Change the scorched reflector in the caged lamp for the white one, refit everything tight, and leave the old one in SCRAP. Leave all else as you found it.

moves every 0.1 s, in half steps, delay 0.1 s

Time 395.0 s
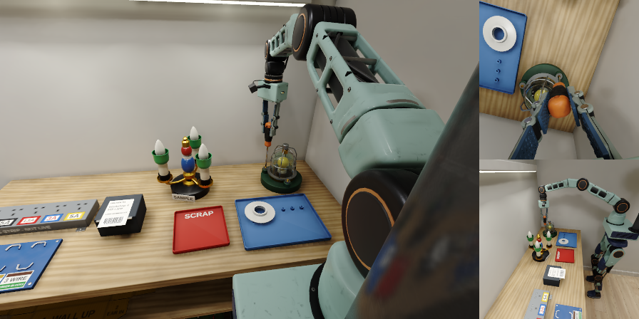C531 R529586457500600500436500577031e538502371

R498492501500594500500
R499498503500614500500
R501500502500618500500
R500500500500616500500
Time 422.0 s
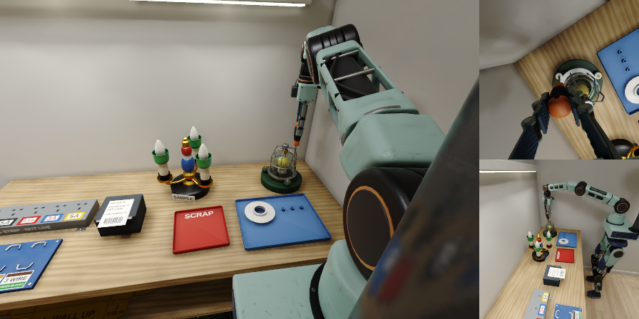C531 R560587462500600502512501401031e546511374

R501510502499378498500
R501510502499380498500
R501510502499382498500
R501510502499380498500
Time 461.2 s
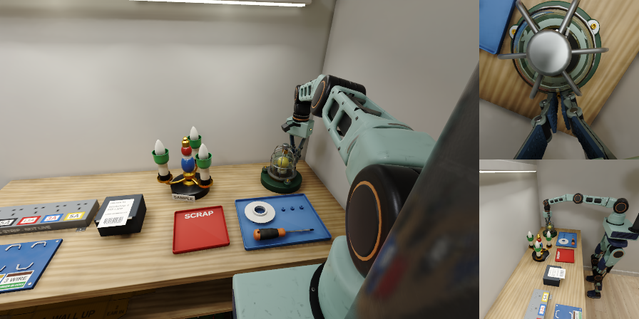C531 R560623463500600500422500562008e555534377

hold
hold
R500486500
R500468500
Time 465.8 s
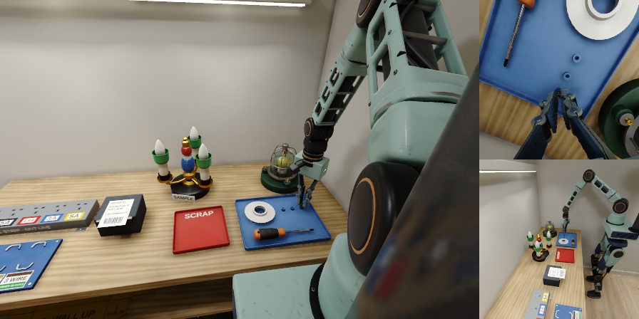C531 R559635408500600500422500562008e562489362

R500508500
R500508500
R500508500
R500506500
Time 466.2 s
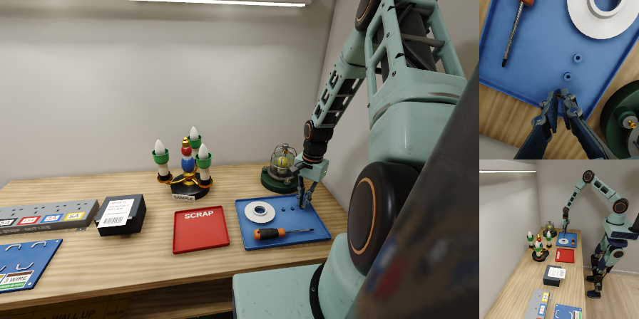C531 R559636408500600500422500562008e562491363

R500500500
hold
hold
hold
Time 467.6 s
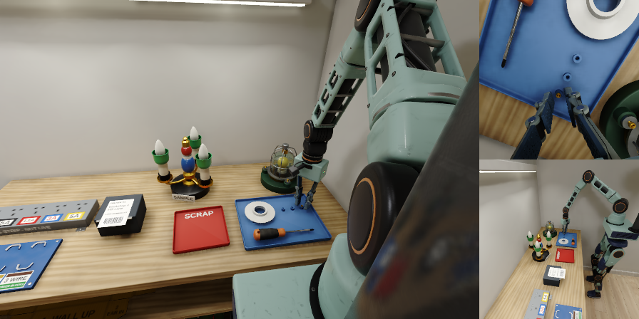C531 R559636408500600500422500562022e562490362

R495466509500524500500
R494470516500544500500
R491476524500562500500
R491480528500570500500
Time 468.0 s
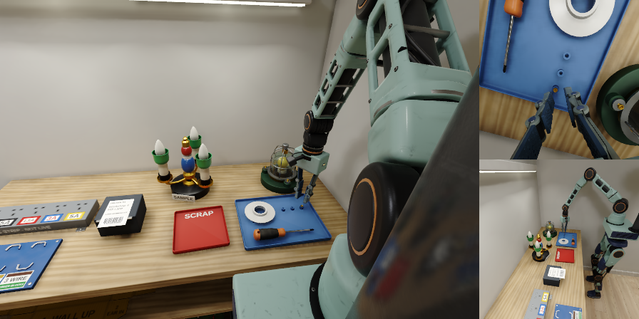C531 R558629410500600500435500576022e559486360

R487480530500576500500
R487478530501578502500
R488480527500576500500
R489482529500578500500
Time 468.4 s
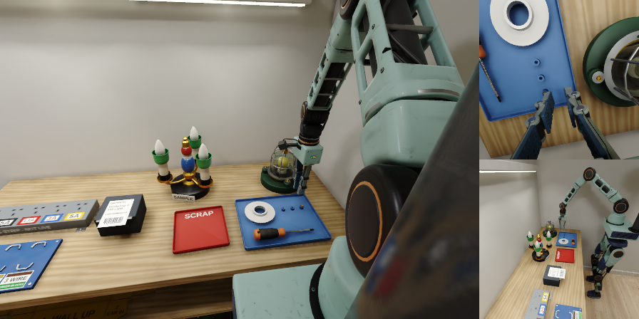C531 R555623417500600500493500600022e550485361

R487486530500578500500
R489490529500576500500e458512510
R489492529500576500500e458514510
R487494530500578500500e463516510
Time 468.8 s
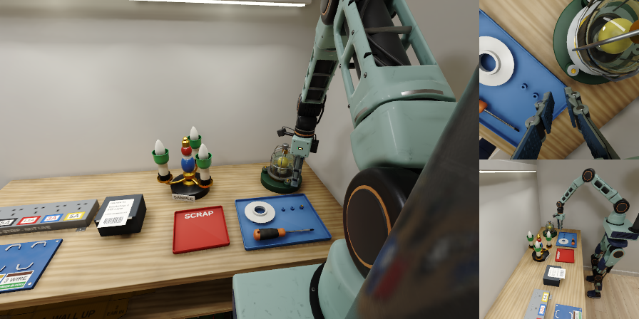C531 R553621423500600500550500587022e541488363

R488496527500578500500e467518510
R488496527501576502500e467520510
R488496527501572502500e469520510
R491502524500560500500e476520509
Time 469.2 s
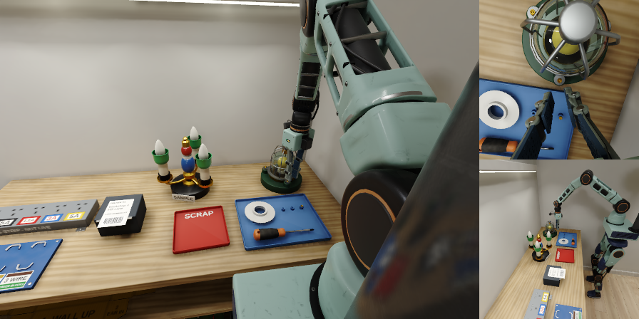C531 R550619429499600500589501545022e534492365

R495510518500544500500
R497516508500524500500
R499518503
R500514500502502499500
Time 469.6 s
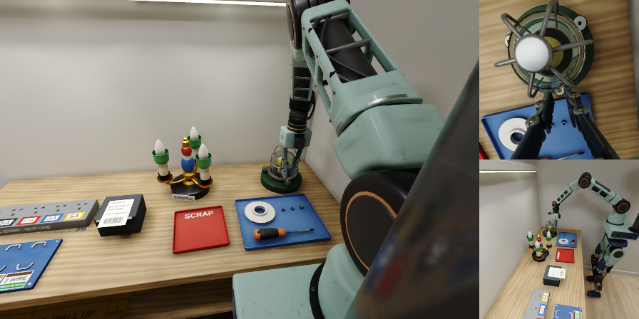C531 R549621432500600500598500519022e532495367

R501506502
R500502500500500500500
hold
hold
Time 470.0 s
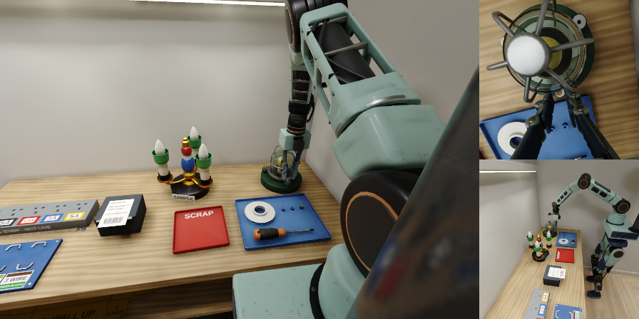C531 R549623433500600500598500518022e532496367

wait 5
R502502499
R503506501
R503510501
R500512500
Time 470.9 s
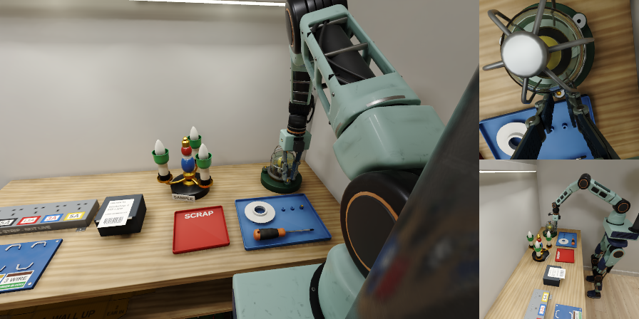C531 R550624433500600500598500518022e532497368

R500512500
R500510500
hold
hold
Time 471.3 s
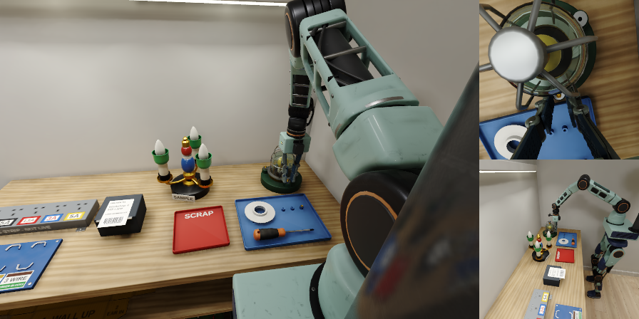C531 R550626433500600500598500518022e533498368

R500500500500500500478
hold
hold
hold
hold
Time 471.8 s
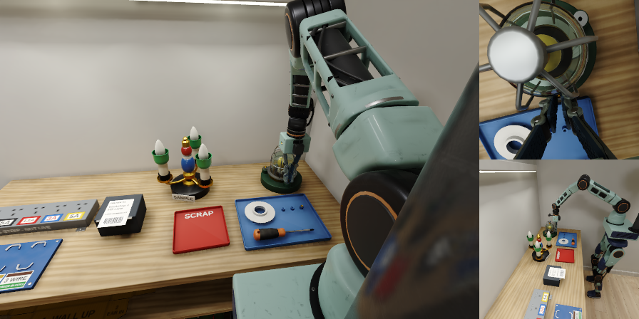C531 R549626432500600500598500518008e533498369

hold
hold
R500496500
R500490500
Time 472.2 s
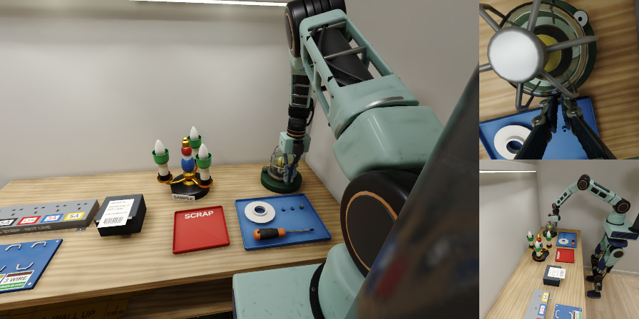C531 R550626433500600500598500518008e533498368

R500488500
R500488500
R500490500
R500490500
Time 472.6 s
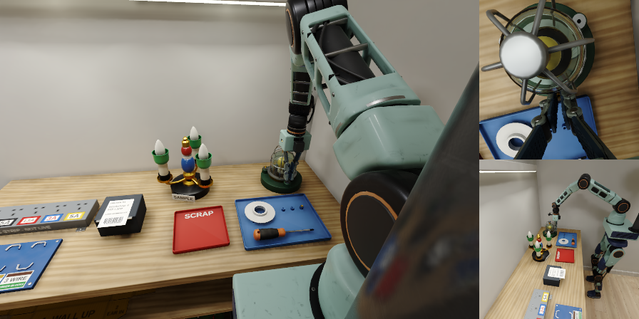C531 R550624433500600500598500518008e532497368

R500492500
hold
hold
R501492497
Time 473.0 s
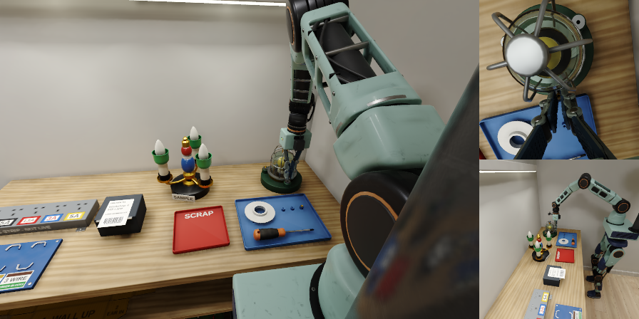C531 R550623433500600500598500518008e532496367

R500484489
R499484470
R498496448
R498512428
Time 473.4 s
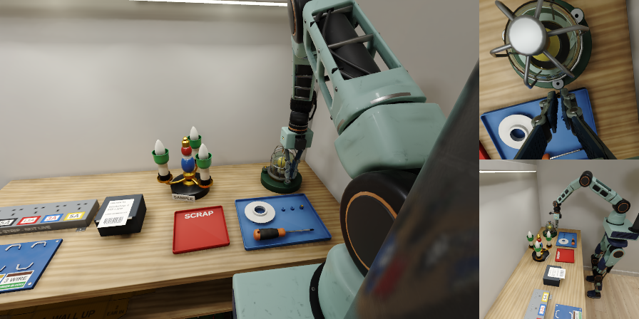C531 R550620428500600500598500518008e532492365

R498528418
R498536428
R499538445
R499532470
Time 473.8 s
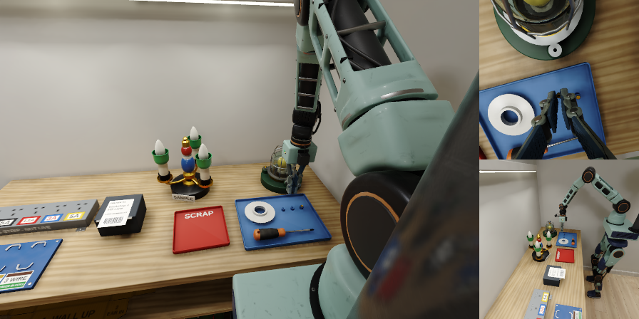C531 R549626412500600500598500518008e533486361

R500524487
R500514496
hold
R500502500
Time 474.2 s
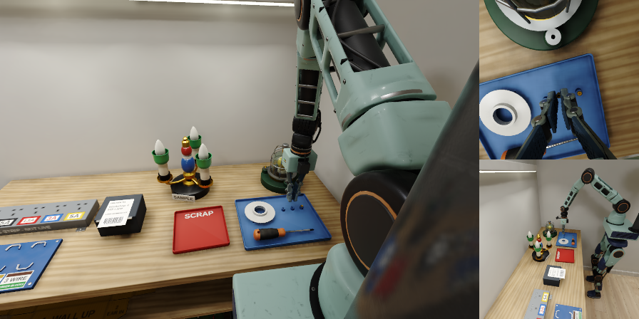C531 R549631409500600500598500518008e534487362

hold
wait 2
R501500497
R502504495
R503506492
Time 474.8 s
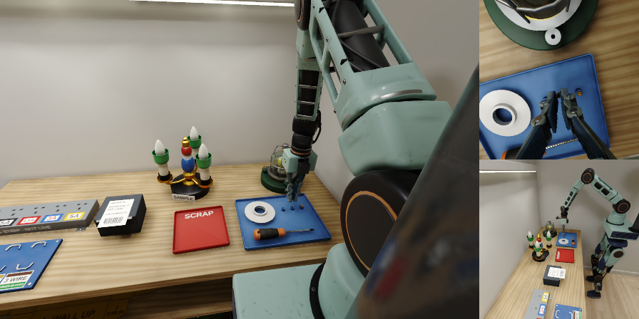C531 R549631409500600500598500518008e534488362

R502506490
R502504490
R503504492
R503506492
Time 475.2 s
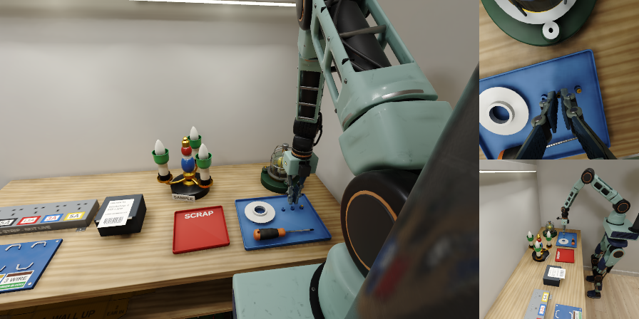C531 R550632407500600500598500518008e535487362

R504506489
R503506492
R501506497
R498508501
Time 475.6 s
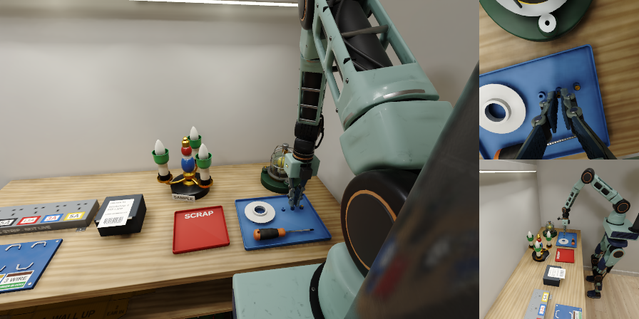C531 R551633405500600500598500518008e536488363

R499510503
R501510502
R501508502
R500508500
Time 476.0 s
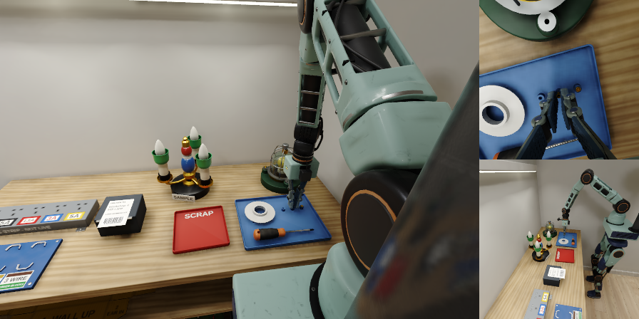C531 R551635405500600500598500518008e536489364

R500508500
R500508500
R500508500
R500500500
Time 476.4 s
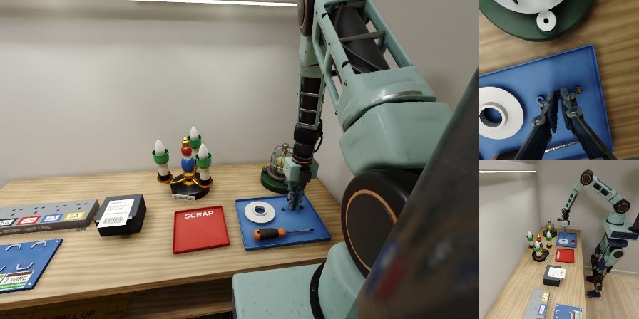C531 R551636405500600500598500518008e536490364

hold
hold
hold
hold
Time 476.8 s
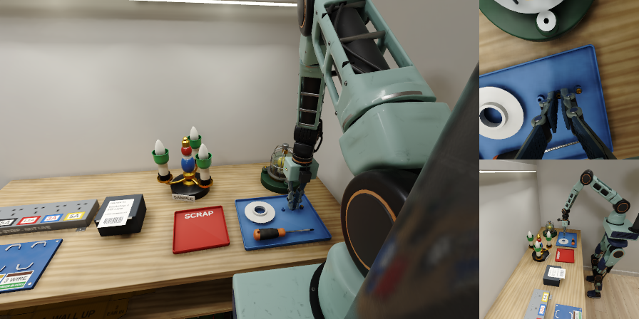C531 R551636405500600500598500518008e536490364

hold
R500500500500500500514
hold
hold
hold
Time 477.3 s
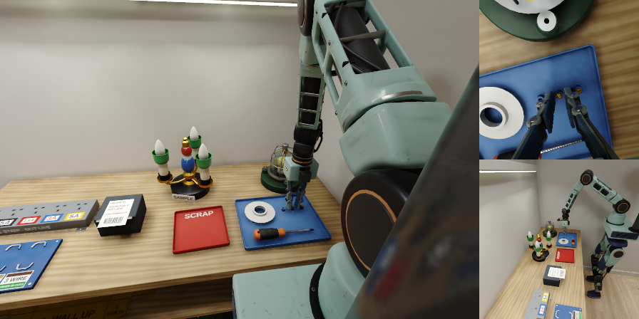C531 R551636405500600500598500518022e536490364

R500494500
R499480498
R495470504500506500500
R487466515500518500500
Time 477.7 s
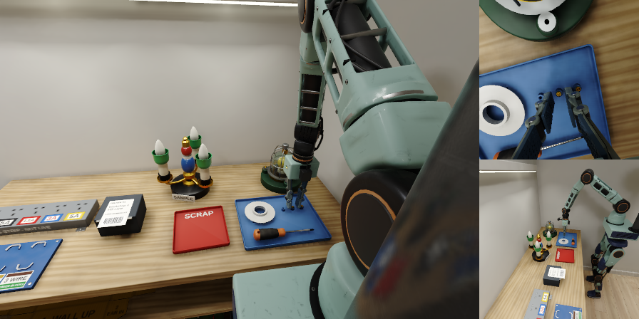C531 R551634405500600500599500517022e536489363

R474472529500534500500
R461480544500554500500
R449486556500570500500
R442486561500578500500
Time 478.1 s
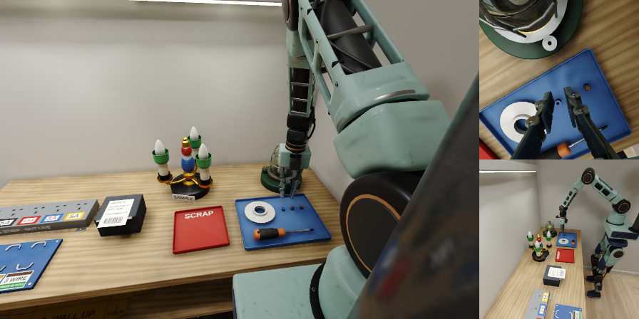C531 R544628413500600500599500485022e528488362

R439484565500582500500
R438482568500584500500
R441484569500584500500
R446484569502584499500
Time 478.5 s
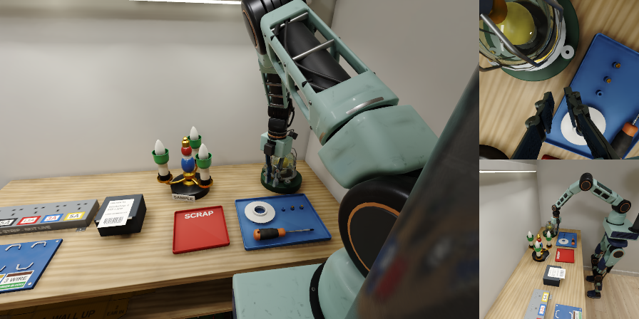C531 R530624427500600499572499431022e514496363

R460484571503586501500
R478484573503586501500
R503488575501582502500
R521490574501578502500
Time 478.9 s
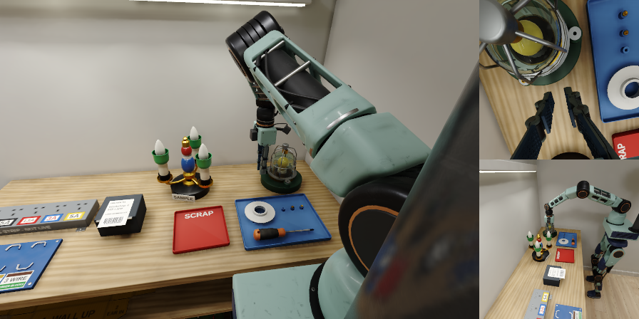C531 R523621443500600500516500401022e508508366

R527494565502568499500
R525498550502552499500
R516506535503534501500
R508516518503516501500
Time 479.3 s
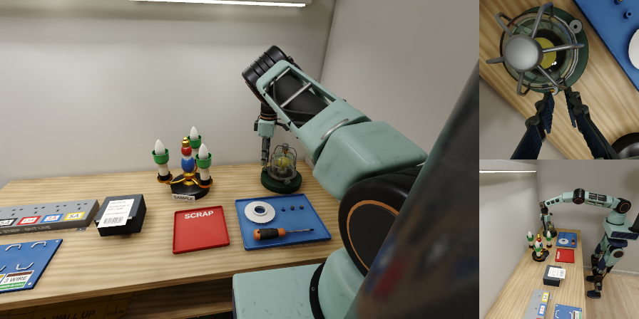C531 R528620456500600499469500405022e518524373

R502518505501506502500
R501512502
R501506502
hold
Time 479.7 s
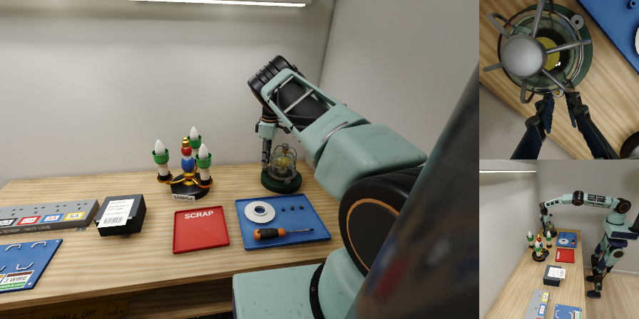C531 R529623457500600500466499406022e519526374

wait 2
R500502500
R501506502
R501510502
R503512501
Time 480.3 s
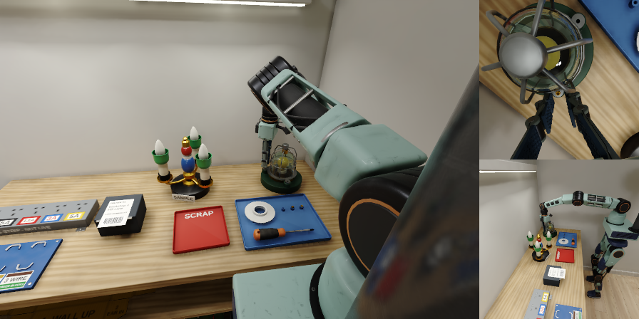C531 R529624457500600500467500406022e519527374

R503512501
R500510500
R500506500
hold
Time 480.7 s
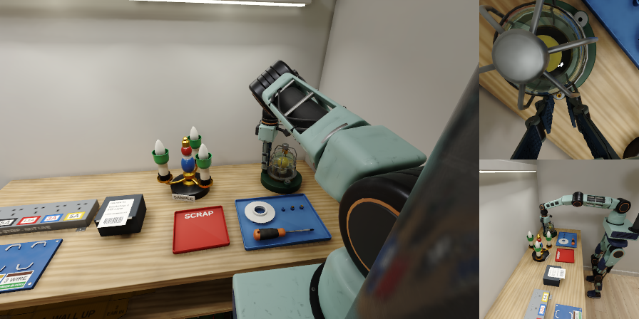C531 R529626457500600500467500406022e520528374

R500500500502500499478
hold
hold
hold
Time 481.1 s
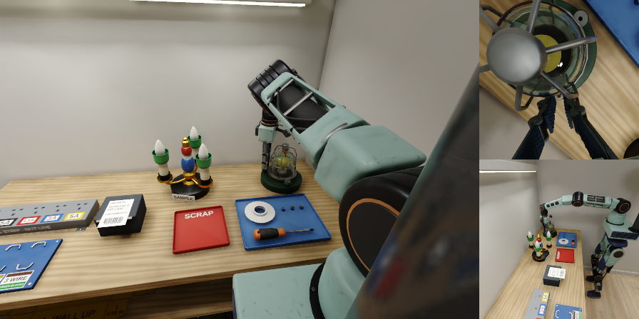C531 R529627457500600501467501406008e519528374

hold
hold
R500498500
R500494500
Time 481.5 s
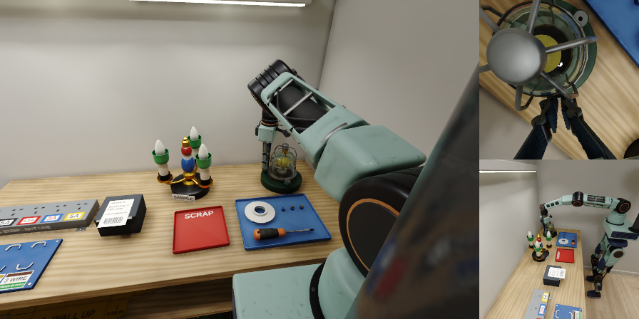C531 R529627457500600501467500406008e519528374

R500490500
R500488500
R500488500
R500488500
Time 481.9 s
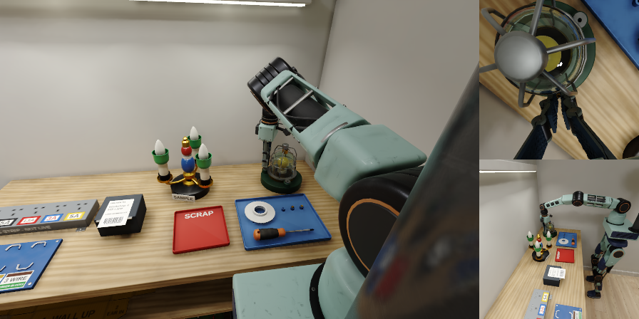C531 R529625457500600501467500406008e519527374

R500490500
hold
hold
R498490496
